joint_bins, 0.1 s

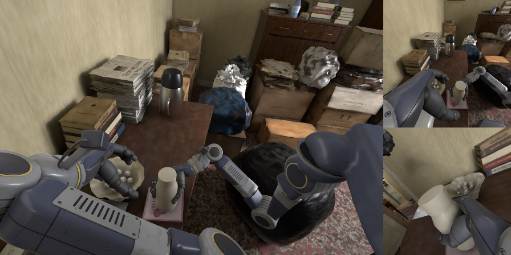R joints 66 12 -36 106 71 -79 17, 472 -201 88, 16 90 -40, 99 -17 1, 55, tips 16 12 123, 21 81 124, 4 83 125, -12 87 121, -27 88 108. L joints -29 97 48 32 0 -115 -24, 525 -101 321, -54 -24 -81, -41 91 0, 80, tips 15 1 124, 24 -94 125, 6 -94 125, -10 -40 66, -21 -39 60. Torso joints 439. Camera 394 149 676, 4 -79 -62, -99 -12 10

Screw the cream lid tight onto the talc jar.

128 128 128 128 128 128 128 168 128 124 128 128 131 128 128 130 128 128 130 128 128 128 128 128 128 128 128 128 128 128 212 128 128 128 128 128 128 128 128 128 128 128 128 128 128 128 128
